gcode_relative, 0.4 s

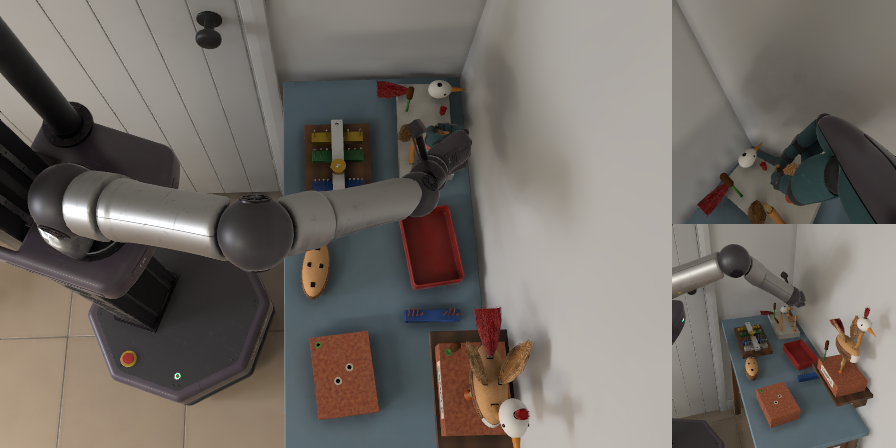R 572 412 1018, -42 59 -68, 81 58 0, 0, tips 15 38 124, 16 56 125, 6 45 62, -10 42 57, -22 41 51. Base. Camera 569 -197 2178, -10 29 -95, 95 32 0

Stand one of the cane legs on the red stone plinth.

G91 G1 X-20.6 Y-83.1 Z20.0 A-0.1 B0.0 C-6.6 S0.0
M100 (ring) -0.9 0.7 -0.8
